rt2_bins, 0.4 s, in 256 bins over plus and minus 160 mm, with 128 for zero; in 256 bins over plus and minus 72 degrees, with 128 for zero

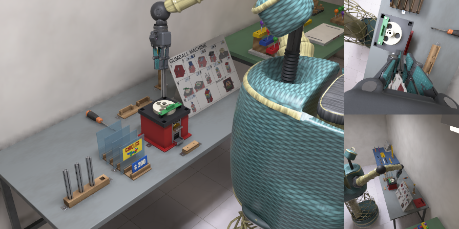R 709 -235 296, -18 25 -95, 97 -13 -22, 15. Base. Camera -347 1159 1191, 48 -68 -55, -81 -58 0

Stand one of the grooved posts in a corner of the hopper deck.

0 127 126 123 128 128 128 255 128 128 128
